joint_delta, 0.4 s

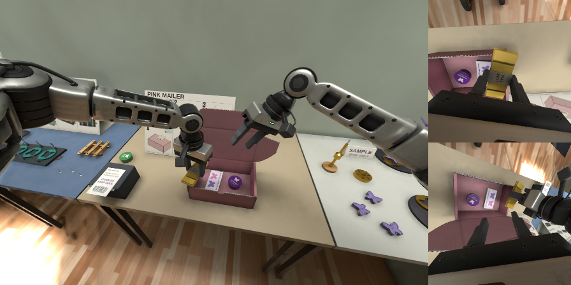R joints 73 33 -66 92 94 -80 34, 478 -49 251, -1 51 -86, -34 80 49, 51. L joints 97 25 -116 92 96 -67 44, 455 98 133, 0 0 -100, 36 93 0, 44. Torso joints 477. Base. Head 5 41. Camera 124 7 558, 75 6 -66, 8 -100 0

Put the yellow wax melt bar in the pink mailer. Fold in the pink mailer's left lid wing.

R440614597463606485200493 L439377524323517498597491
